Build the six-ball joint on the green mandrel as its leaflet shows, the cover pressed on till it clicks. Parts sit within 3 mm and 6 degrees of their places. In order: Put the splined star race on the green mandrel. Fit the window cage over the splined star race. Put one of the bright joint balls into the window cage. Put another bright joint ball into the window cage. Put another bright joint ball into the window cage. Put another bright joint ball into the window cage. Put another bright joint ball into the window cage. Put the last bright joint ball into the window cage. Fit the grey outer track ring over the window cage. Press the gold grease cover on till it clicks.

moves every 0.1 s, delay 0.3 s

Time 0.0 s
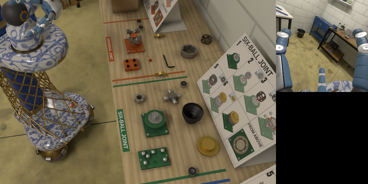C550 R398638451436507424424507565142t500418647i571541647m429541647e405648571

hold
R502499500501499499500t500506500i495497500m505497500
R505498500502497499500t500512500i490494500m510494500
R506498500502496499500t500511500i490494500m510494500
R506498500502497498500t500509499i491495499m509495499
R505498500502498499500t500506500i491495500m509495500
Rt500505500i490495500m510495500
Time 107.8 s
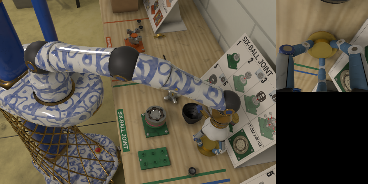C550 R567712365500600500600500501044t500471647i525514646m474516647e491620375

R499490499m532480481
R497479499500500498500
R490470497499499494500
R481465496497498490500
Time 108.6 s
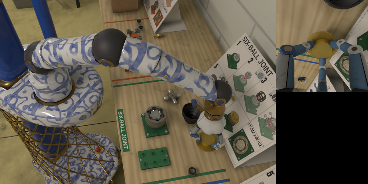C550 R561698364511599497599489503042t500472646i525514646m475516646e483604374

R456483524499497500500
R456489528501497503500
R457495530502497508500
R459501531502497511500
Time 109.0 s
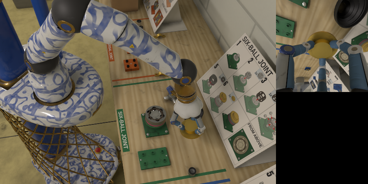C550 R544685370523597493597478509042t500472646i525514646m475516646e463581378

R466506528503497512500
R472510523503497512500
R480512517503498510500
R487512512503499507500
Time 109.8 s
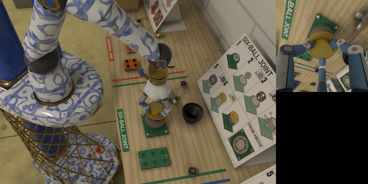C550 R517688390501600499599499515042t500472646i525514646m475516646e454572387

R500501500
R501506500
R501511499
R501511500
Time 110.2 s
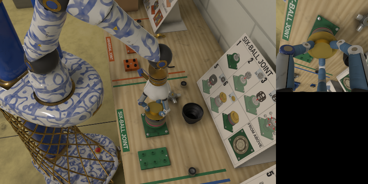C550 R517688390500600499599500515042t500472646i524515646m474515646e454572386

R501509500
R500508500
R499508500
R500507500
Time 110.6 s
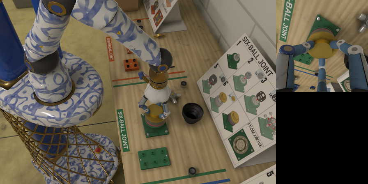C550 R517693390500600499599500515042t500472646i524515646m474515646e457574385

R500510500t500525488i470483482m532481481
R500513500i470482482
R500515500
R500515500
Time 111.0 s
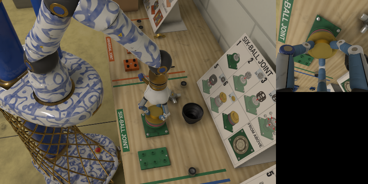C550 R517694390500600499599500515042t500472646i524515645m474515646e459575385

hold
hold
R500510500
R500506500
R500502500
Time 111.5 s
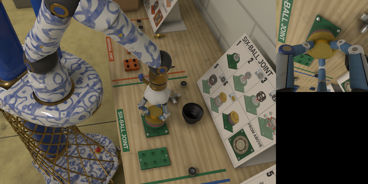C550 R517695390500600499599500515042t500472645i524515645m474515645e459575385

R500498500
R500497500
hold
hold
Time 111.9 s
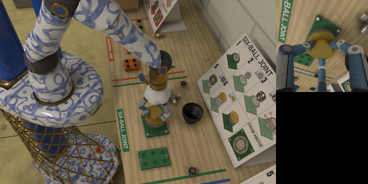C550 R517695390500600499599500515042t500472645i524514645m474515645e458575385

R500499500t500524490i472484484m529483484
R500501500t500511497i487492495m514492495
Rt500499500i500500501m500500501
R499499500i501501500m499500500
R499491500t500499500i501501500m499501500
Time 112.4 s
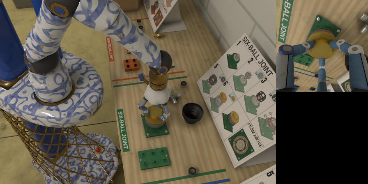C550 R517695390500600499599500515042t500471645i524514645m474515646e458575385

R498481500500500499500t500499499i501501499m499501499
R493472501499500495500t500496499i502501499m498501499
R487468503498500491500t500490500i509505500m492505500
R481469504498500486500t500485501i514508501m487507501
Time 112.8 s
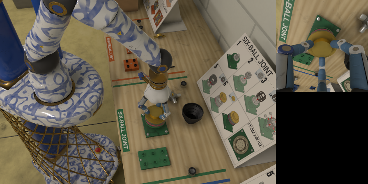C550 R517692390500600499599500515047t500469646i526515646m472516646e457574385

R477473505497500484500t500487501
R478477504497500485500i508504501
R482482503498500487500
R487486502498500490500
